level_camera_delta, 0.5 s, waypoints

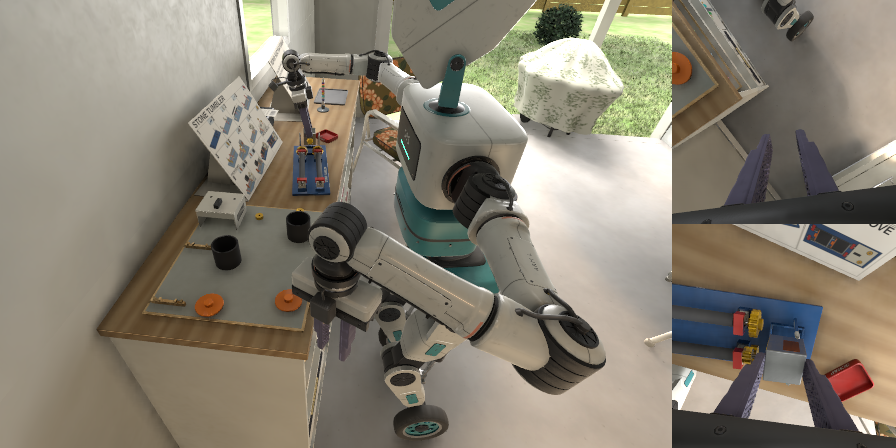R -89 643 1327, 21 98 2, -7 0 100, 50. L 9 572 359, 0 100 0, 85 0 -53, 32. Base. Camera 750, 1 64 77, 100 -2 0

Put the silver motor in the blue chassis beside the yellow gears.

R500506501499501501490 L500500500 B500500500
